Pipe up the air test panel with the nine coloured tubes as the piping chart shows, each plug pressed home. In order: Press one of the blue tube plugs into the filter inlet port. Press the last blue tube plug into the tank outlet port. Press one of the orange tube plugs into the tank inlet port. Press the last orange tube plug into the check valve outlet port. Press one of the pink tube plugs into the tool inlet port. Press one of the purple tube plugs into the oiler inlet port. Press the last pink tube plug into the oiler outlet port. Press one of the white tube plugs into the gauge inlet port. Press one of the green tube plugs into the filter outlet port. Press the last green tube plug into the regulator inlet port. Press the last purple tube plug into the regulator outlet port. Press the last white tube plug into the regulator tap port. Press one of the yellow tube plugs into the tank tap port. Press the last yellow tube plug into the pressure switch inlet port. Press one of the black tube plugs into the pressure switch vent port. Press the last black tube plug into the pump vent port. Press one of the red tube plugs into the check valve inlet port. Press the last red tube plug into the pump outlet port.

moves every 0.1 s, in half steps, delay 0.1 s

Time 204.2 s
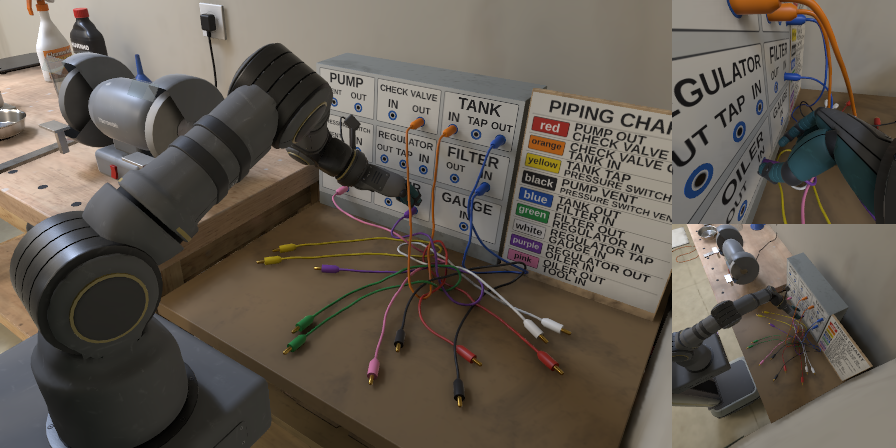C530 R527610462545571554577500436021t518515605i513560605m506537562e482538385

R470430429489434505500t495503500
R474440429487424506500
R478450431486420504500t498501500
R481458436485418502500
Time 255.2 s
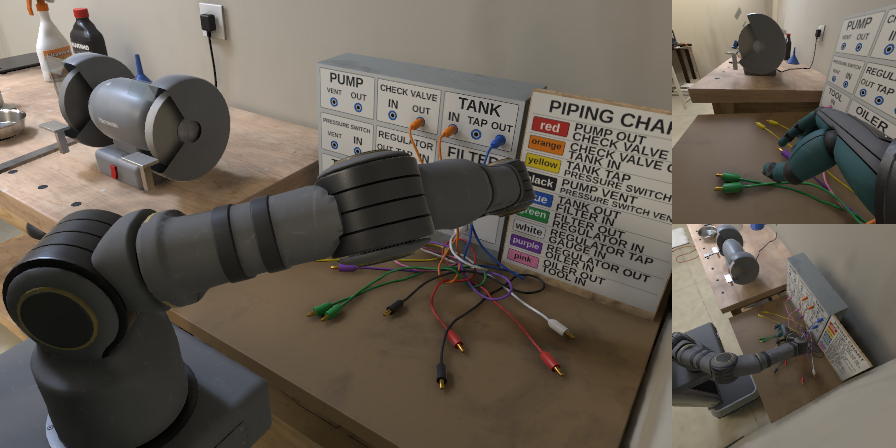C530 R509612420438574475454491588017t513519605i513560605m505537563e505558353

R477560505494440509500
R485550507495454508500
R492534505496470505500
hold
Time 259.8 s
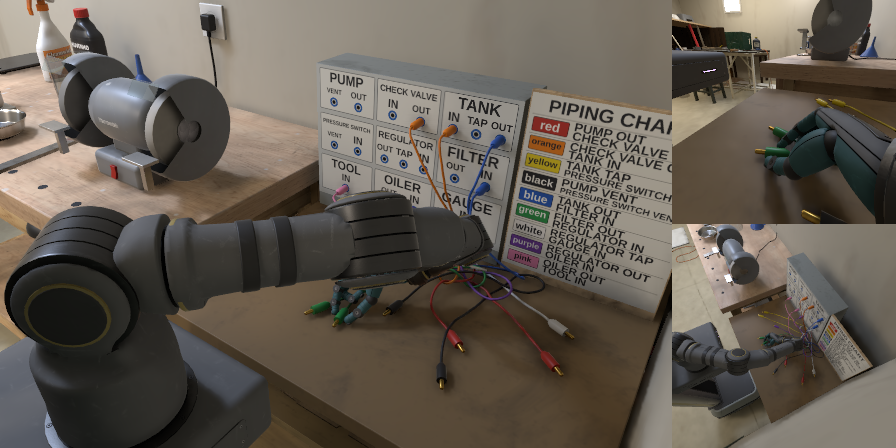C530 R499634409448571452425491566007t516526604i513554605m505537562e505569359

Rt496504500i500496500
Rt497504500
Rt497504500i501496500
Rt497504499i501496499
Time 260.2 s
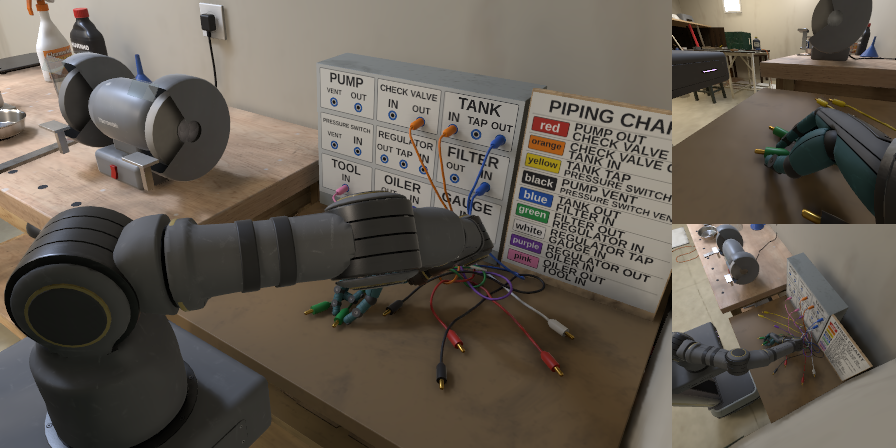C530 R500634409448571452425491566005t516528605i513552606m505537562e505569359

Rt498511496i502489496m500500498
Rt499518492i503482492m500500497
Rt499519492i503482492
Ri503482493m500500497
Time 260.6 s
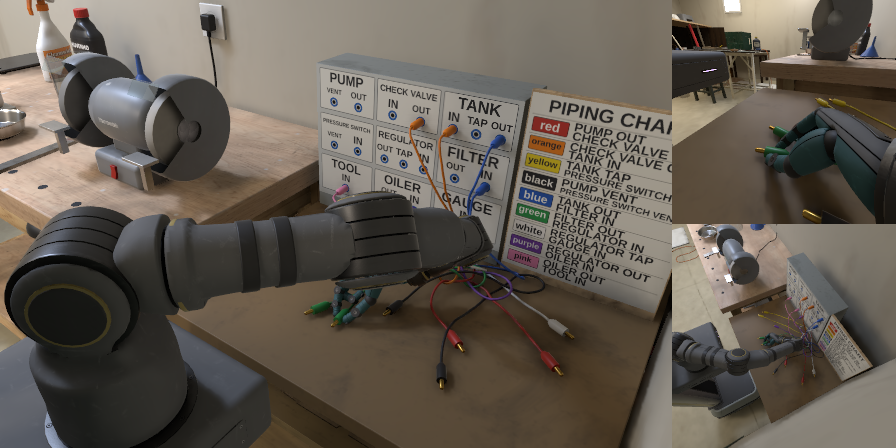C530 R499634409448571452425490566002t517529604i513550605m505537560e505570359

hold
Rm500500497
hold
hold
Rt499510497i502491497
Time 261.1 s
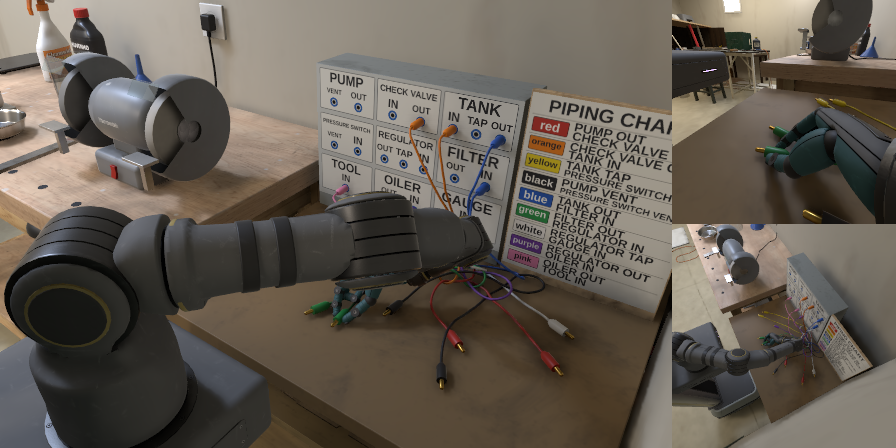C530 R499634409448571452425490566002t517529604i513550605m505537556e505570359

Rt500499500i500499500m500500501
Ri500501500
Rt499498500i499501500
Rt499498500i499502500
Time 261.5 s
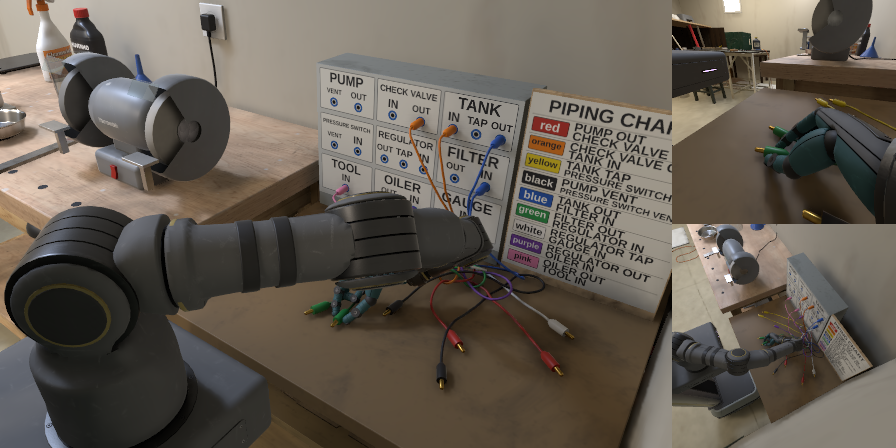C530 R499634409448571452425490566004t517527604i513551605m505537557e505570359

hold
Ri500502500
Ri500502500
R500504500
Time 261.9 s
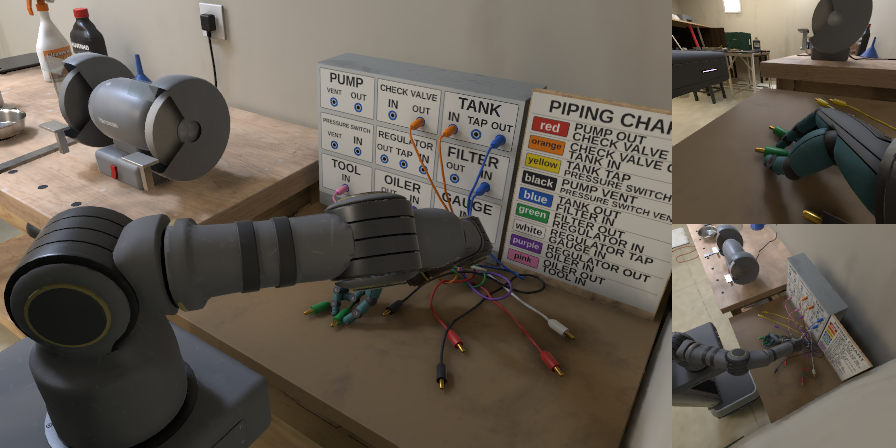C530 R499634409448571452425490566006t517527604i513552605m505537557e505570359

R500508500i500502500
hold
Rt498498500i499502500
hold
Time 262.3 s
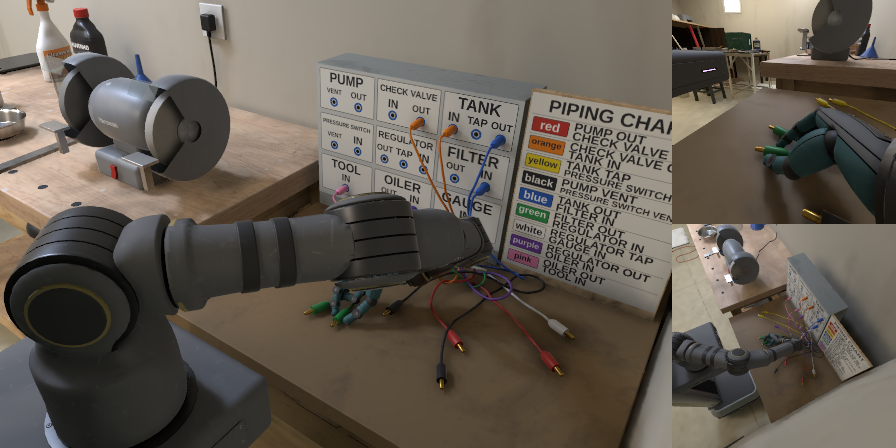C530 R499635409448571452425490566006t518527604i514553605m505537557e505570359

Rt497498500
Rt494497501i499503501m500500505
Rt495503499i500497499m500500504
R500508500t496510497i501490497m500500501
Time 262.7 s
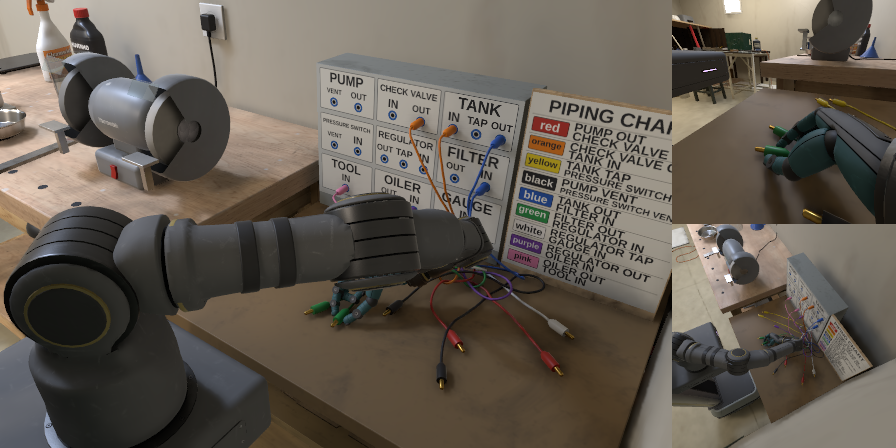C530 R499635409448571452425490566006t518527604i514553605m505537561e505570359

Rt497517494i502484494m500500497
Ri502484494m500500497
Rm500500497
Rm500500497
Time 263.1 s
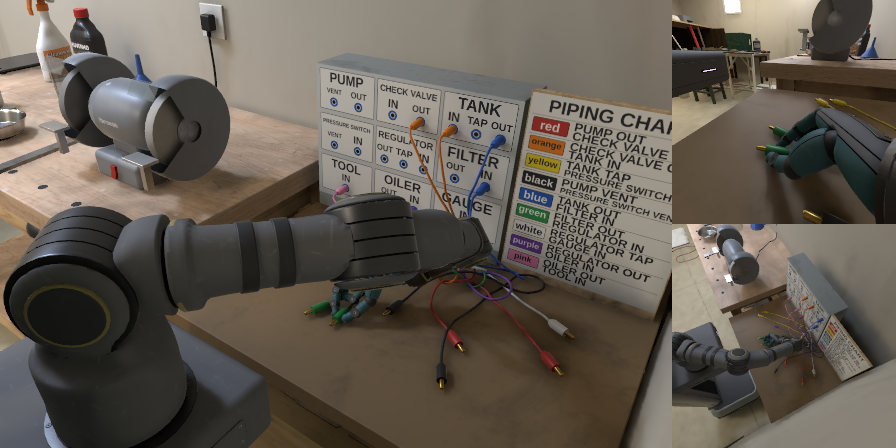C530 R499635409448570452425490566001t517531603i514552604m506537557e505570359

Ri502484494
hold
Rm500500498
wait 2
R500502500t498515494i502482493m500501498
R500498500t499516494
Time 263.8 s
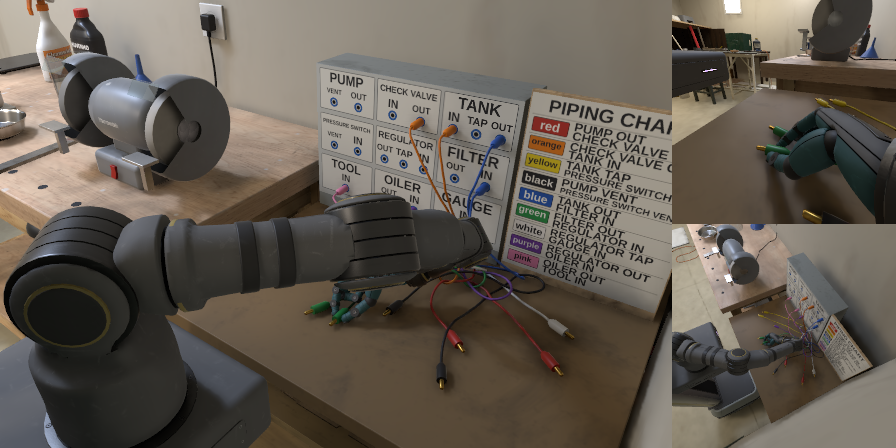C530 R499635409448570452425490566001t517531603i513551604m506537554e505570359

R502494499i503481493
R502488499t500517493i504481492
R500480500t499514495i503484494
R500476500t498508498i501491497
